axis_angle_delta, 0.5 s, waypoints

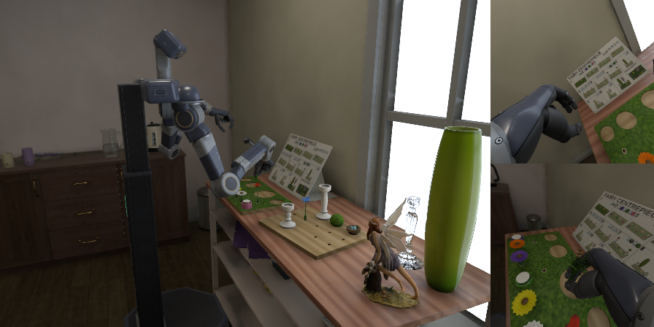R 452 5 146, -26 34 -90, 73 69 5, 2, tips 15 38 125, 23 54 125, 6 57 125, -10 43 56, -22 41 51. L 402 301 334, 34 -4 -94, -93 11 -34, 28, tips 15 -26 124, 23 -68 125, 6 -69 125, -10 -41 66, -21 -39 59. Base. Camera -207 -1559 638, 35 90 -25, 93 -36 -2

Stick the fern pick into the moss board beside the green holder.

right position: -2.3 9.8 -5.2; rotation: 0.03 -0.01 1.00 9.8; gripper: 0.0; thumb: 0.0 1.9 -0.7; index: -0.1 -0.7 -0.3; middle: 0.0 -1.0 -0.5; ring: 0.0 0.0 0.0; little: 0.1 -0.1 0.1
left position: 0.0 0.0 0.0; rotation: -0.95 0.20 -0.24 0.6; gripper: 2.8; thumb: 0.0 0.1 0.0; index: 0.1 0.0 0.0; middle: 0.0 0.0 0.0; ring: 0.0 0.0 0.0; little: 0.1 0.0 -0.1
base: 0.0 0.0 0.0
